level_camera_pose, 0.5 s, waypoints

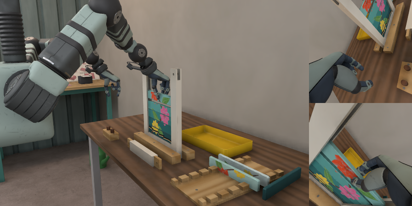R 19 201 1059, 2 100 0, 87 -1 49, 5, tips 12 30 105, 20 48 106, 5 48 105, -9 34 50. L -203 224 1266, -1 100 0, -100 -1 1, 18, tips 13 -18 104, 13 -61 105, 5 -36 62, -8 -34 55. Base. Camera 422, -1 21 98, 100 3 0
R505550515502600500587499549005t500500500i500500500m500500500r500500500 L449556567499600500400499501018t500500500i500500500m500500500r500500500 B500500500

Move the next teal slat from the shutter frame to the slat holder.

R504522514502600500587498549000t501512496i499493497m500496498r500501498 L449556566499600500400499501018i500501500m500500499
